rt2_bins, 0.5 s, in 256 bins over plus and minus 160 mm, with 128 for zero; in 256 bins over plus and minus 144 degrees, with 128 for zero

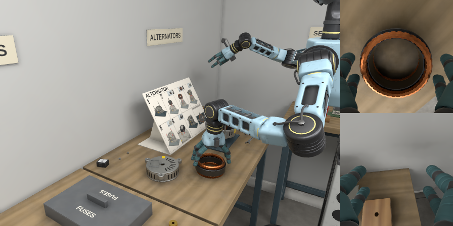R 631 -304 331, 78 -9 -61, -11 -99 0, 87, tips 19 -52 131, 19 52 131, -19 52 131, -19 -52 131. L 367 344 54, 9 -10 -99, -77 -64 0, 112, tips 19 70 127, 19 -67 129, -19 -67 129, -19 67 129. Base. Camera 38 1171 565, 50 -80 -34, -85 -53 0

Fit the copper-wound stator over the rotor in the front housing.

0 128 128 128 128 128 128 57 128 128 128 128 128 128 128 128 128 128 128 128 128 128 121 128 128 128 0 128 128 128 128 128 128 128 128 128 128 128 128 128 128 128
